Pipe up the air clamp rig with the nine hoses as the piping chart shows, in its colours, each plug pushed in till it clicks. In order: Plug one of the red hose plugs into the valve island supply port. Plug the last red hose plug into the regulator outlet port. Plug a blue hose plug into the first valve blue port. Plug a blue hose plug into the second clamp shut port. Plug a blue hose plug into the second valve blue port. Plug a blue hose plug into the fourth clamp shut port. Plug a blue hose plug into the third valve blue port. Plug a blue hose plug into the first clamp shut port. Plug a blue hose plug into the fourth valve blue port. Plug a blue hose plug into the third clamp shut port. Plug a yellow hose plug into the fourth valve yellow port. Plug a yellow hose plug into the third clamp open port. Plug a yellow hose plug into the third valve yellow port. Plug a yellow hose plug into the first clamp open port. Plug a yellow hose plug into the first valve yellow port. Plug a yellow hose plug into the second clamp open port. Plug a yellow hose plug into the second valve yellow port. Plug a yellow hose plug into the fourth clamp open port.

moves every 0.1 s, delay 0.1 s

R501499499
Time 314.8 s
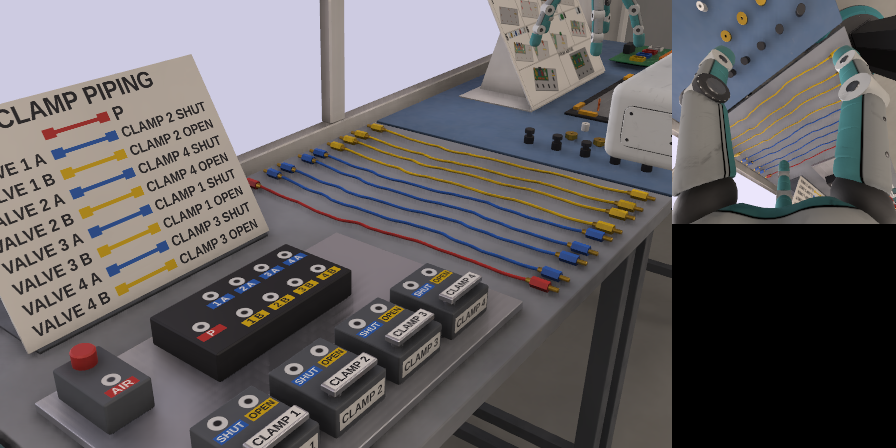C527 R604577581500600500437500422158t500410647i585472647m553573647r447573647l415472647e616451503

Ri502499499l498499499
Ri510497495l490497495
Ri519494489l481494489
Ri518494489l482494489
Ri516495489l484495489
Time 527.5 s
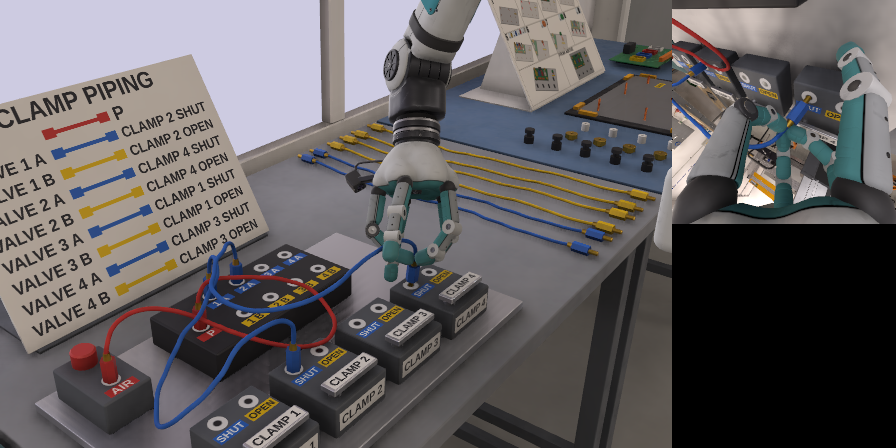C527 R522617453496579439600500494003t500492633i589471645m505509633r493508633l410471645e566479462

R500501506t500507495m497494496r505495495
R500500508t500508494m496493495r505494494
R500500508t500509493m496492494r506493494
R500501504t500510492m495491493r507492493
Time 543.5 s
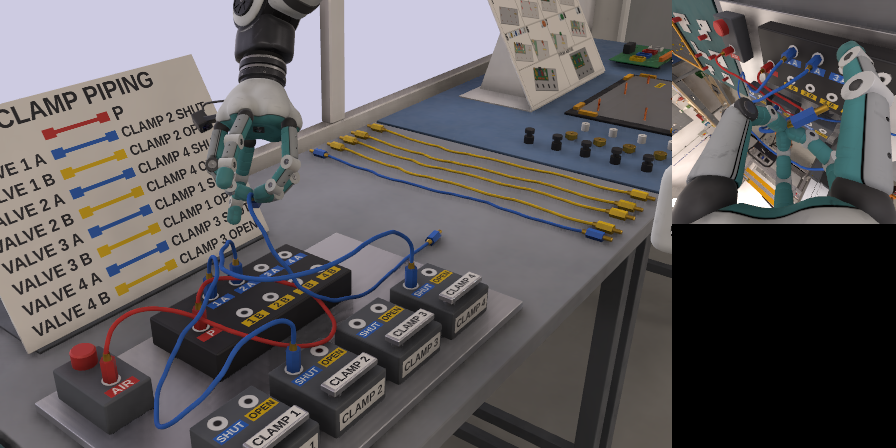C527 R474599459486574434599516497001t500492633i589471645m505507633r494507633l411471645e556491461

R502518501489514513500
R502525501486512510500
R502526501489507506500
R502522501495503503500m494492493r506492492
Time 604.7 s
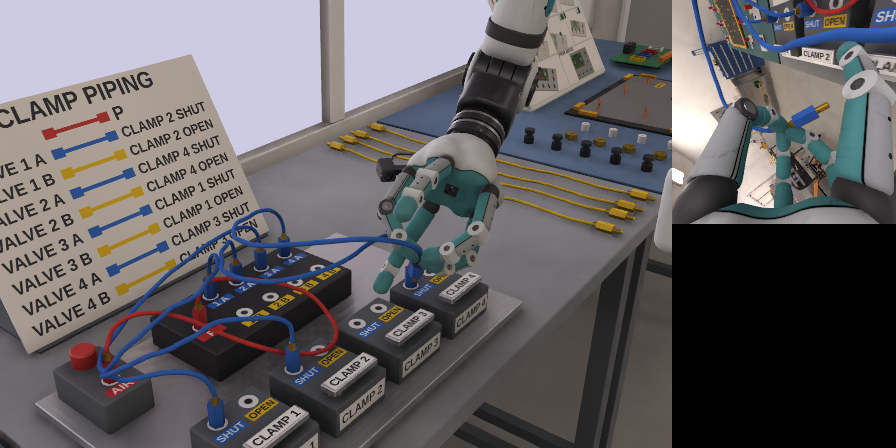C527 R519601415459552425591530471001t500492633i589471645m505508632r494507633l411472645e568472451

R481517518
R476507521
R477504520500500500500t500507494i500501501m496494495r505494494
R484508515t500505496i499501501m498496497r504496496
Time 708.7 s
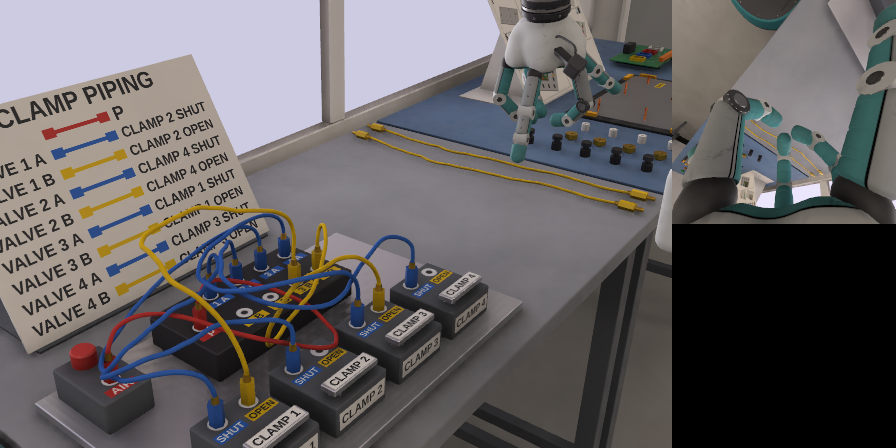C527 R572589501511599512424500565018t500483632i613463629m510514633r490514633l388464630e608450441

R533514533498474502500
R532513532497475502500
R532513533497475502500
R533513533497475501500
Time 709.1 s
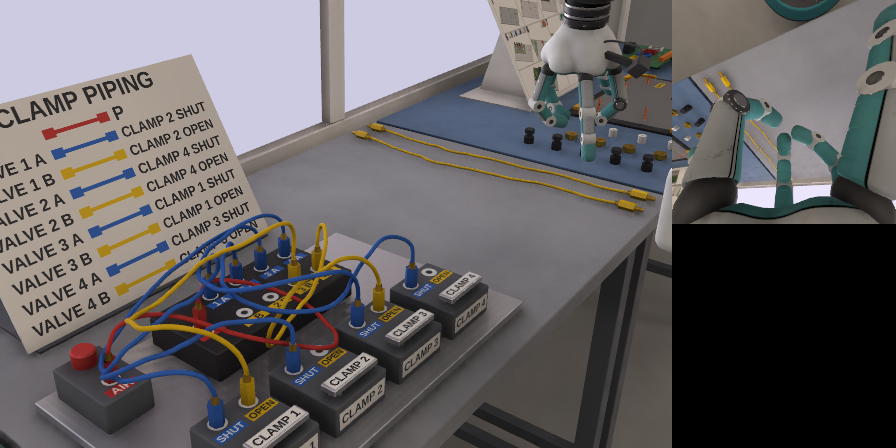C527 R586595516503599510405500530018t500483632i613463629m510514633r490514633l388464630e610453452

R534514533497474500500
R534514534497474500500
R535515535497473500500
R535517536497471499500
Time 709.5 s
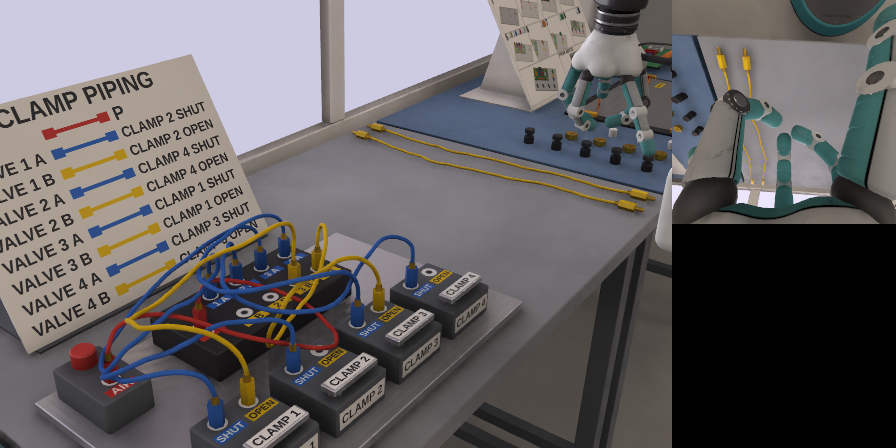C527 R601602531499600505401499490018t500483632i613463629m510514633r490514633l388464630e614459466

R532523532497469499500
R527530526498468499500
R519538517499469499500
R509545508500471499500
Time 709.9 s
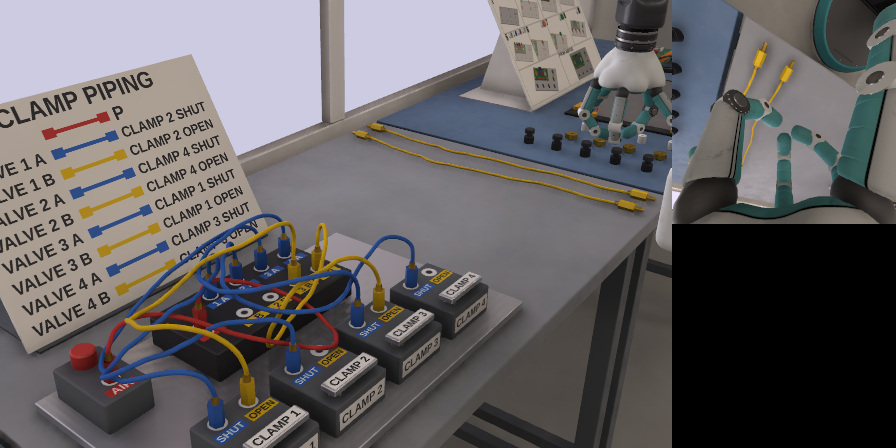C527 R613615543499600500416499445018t500483632i613463629m510514633r490514633l388464630e618471483

R503542502501476499500
R500531499501482499500
R500519498501489500500
R500511498501494500500
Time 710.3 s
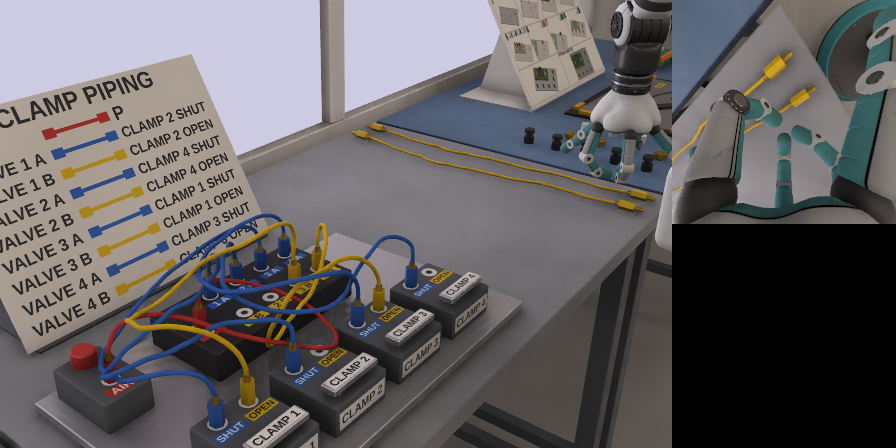C527 R613630544500600500435499424018t500483632i613463629m510514633r490514633l388464630e617480492

R500505498500497500500
R500501499500499500500
R500499499
hold
hold
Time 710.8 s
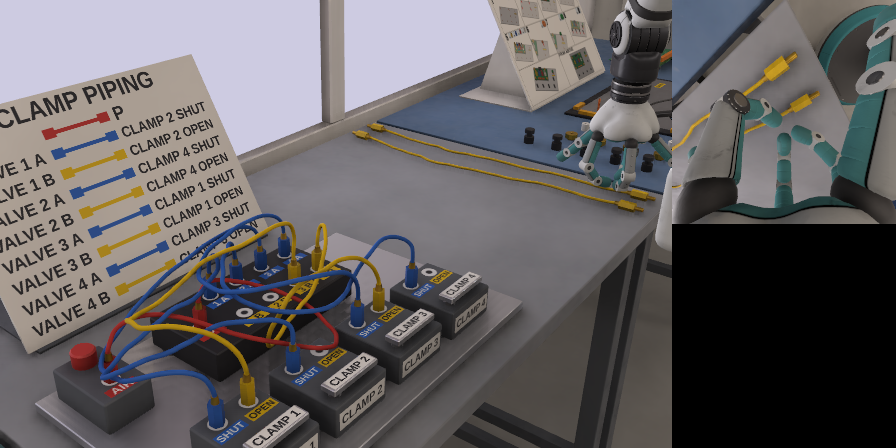C527 R613631544500600500437500422018t500483632i613463629m510514633r490514633l388464630e617481492

hold
R500508497
R499517495501501500500
R499518496
R499515498
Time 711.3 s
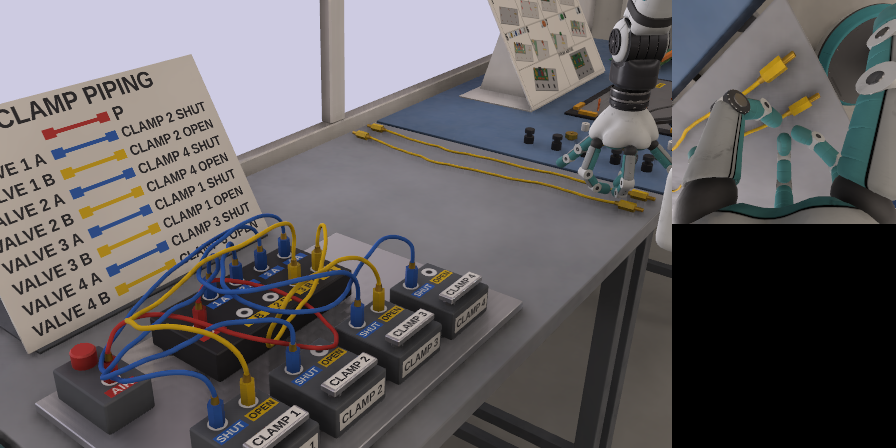C527 R613636543500600500436500423018t500483632i613463629m510514633r490514633l388464630e617485495

R499510498
R500505498
R500503497
R500503498
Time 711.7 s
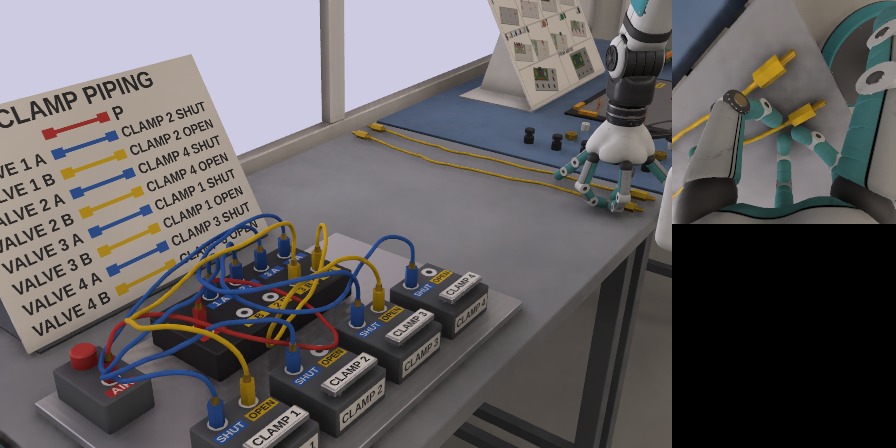C527 R613641543500600500436500423018t500483632i613463629m510514633r490514633l388464630e616487497

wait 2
Rt500501500m499499500r501499500
Rt500505500m497496500r503496500
hold
Rt500504501r502496501
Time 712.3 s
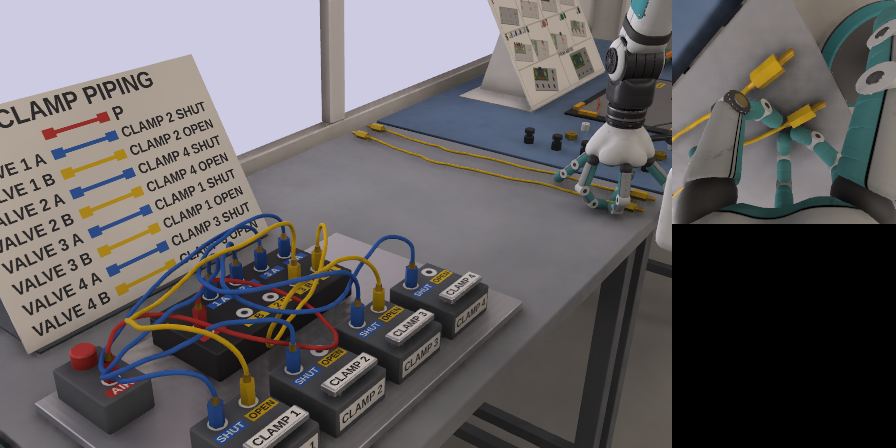C527 R613641543500600500436500423012t500486632i613463629m508511632r492511632l388464630e616487497

Rt500504501m498497501r502496501
Rt500504501m498497501r503497501
Rt500505500m497496500r503496500
Rt500500499m499500500r504495501
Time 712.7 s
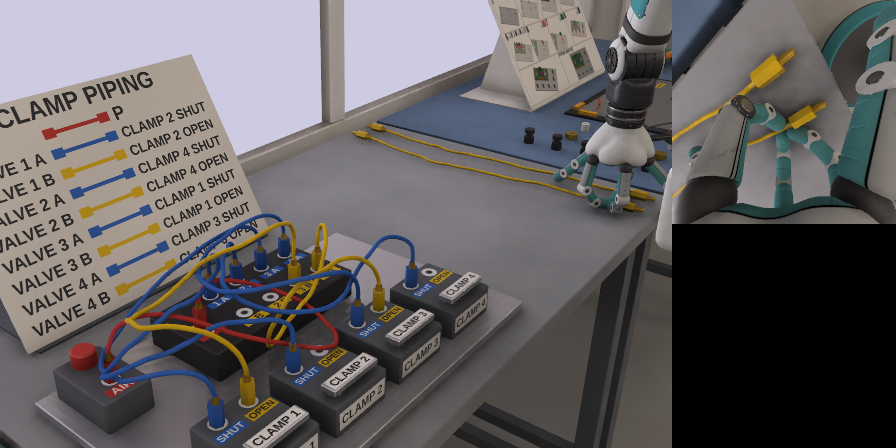C527 R613641543500600501436500423005t500490633i613463629m507509633r493508633l388464630e616487497

Rt500500499r505495501
Rt500504497m498497497r503498497l499500499
Rt500509494i495502504m495494495r504496494l502501501
Rt500513491i494502505m493491492r506494491l505502504
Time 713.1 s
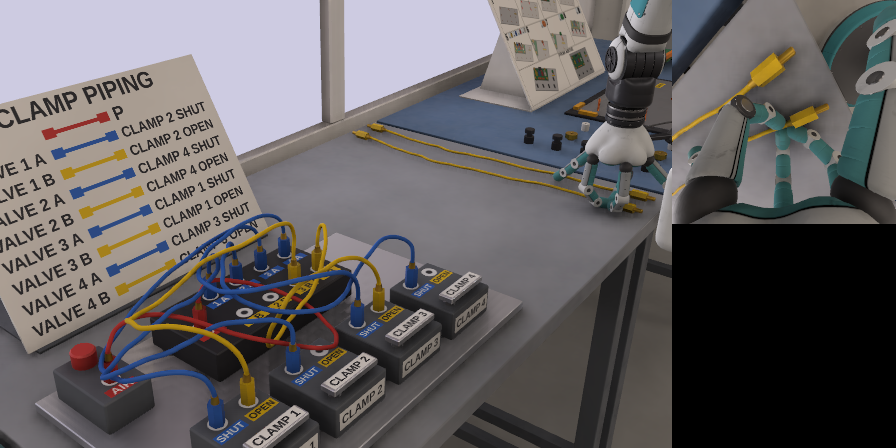C527 R612641543500600501437500423004t500489633i612463629m507508633r494506633l389464631e616487497

Rt500512491i494502505m493491492r507492492l507502505
R501497499i494502505l505502504
R501494498i494502505l505502504
R501492498i494502504r507492492l504501503
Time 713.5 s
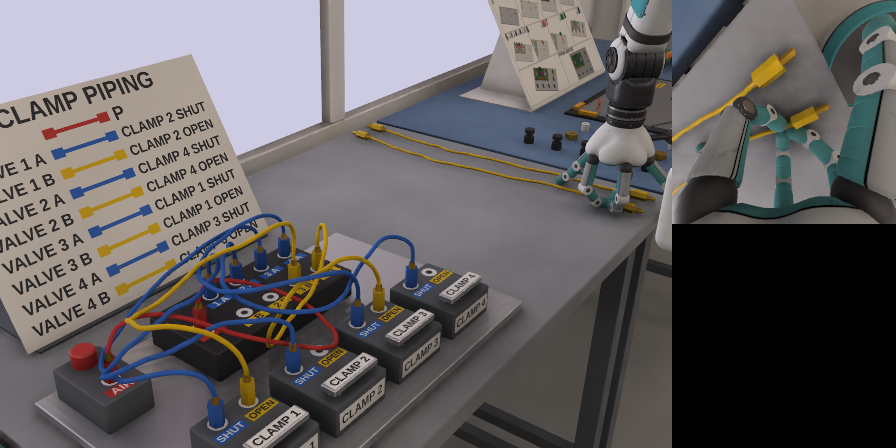C527 R613640543499600501436500423003t500491633i605465635m507508633r494506633l397467638e617486496

R500490499t500508494i494502504m494493494r505495494
R500488499t500505496i494502504m496495496r503497496
R500488499i494502504l499500499
R501490499i493503504
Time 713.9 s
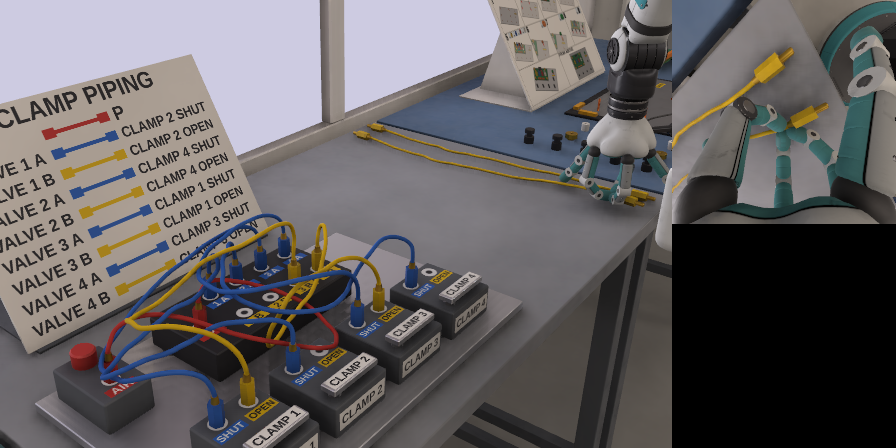C527 R613636543500600501436500423003t500491633i598468640m506508633r494507633l402468641e617483494

R501493499i493503504
Ri494502503
hold
hold
